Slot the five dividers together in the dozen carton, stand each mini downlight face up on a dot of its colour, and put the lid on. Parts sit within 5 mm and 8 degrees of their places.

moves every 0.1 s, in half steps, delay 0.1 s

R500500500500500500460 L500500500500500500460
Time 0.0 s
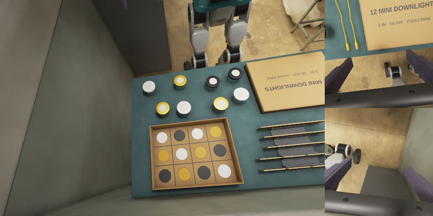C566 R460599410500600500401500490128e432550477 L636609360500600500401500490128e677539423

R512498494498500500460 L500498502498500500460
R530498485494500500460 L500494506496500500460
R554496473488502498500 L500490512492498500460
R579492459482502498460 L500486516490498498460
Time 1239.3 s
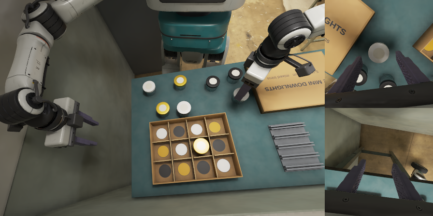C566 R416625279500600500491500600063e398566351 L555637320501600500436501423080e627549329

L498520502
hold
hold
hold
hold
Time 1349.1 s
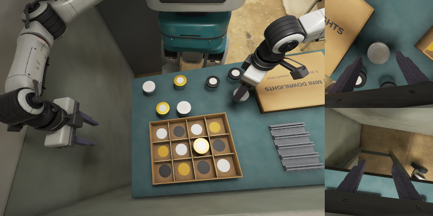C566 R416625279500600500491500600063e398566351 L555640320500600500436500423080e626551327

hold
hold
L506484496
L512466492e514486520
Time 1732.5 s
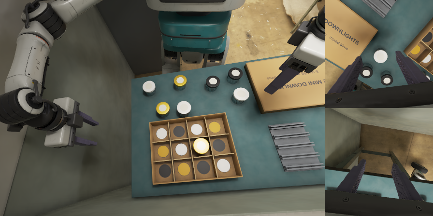C566 R416625279500600500491500600063e398566352 L566606310500600500436500423080e635547340

hold
L494516506
L486534512
L478554518e490498488
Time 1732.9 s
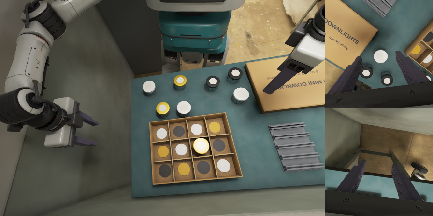C566 R416625279500600500491500600063e398566352 L565608311500600500436500423080e635547340

L470570523
L464584527
L465592531500500500500
L472586526
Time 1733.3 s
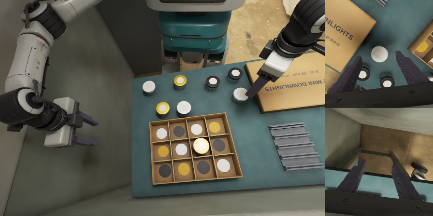C566 R416625279500600500491500600063e398566352 L559624316500600500436500423080e632547335

L478574518e477512468
L488556510e484510478
L494538504
L498520500
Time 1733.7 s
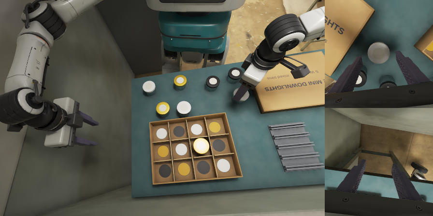C566 R416625279500600500491500600063e398566351 L555639320501600500436501423080e626549328

hold
hold
hold
hold
L504484496
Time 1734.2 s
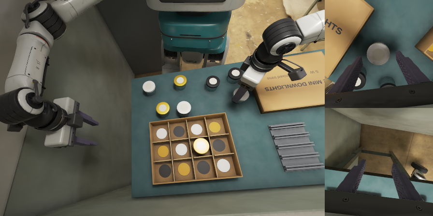C566 R416625279500600500491500600063e398566352 L555641320500600500436500423080e626550327

L510466492
L518446486
L526430482
L530414475
